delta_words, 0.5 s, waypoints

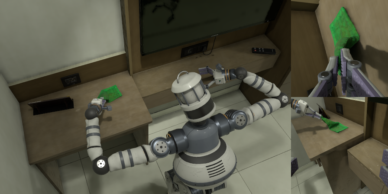R 295 1241 1020, -93 36 12, 18 13 98, 120. L -271 1353 955, 7 60 80, -5 80 -59, 4. Camera 1462, -1 81 59, 100 1 0

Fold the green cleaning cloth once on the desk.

R right 0 L left 16 down 61 near 60 tipnear 1 cw 10 tipleft 1 close 4
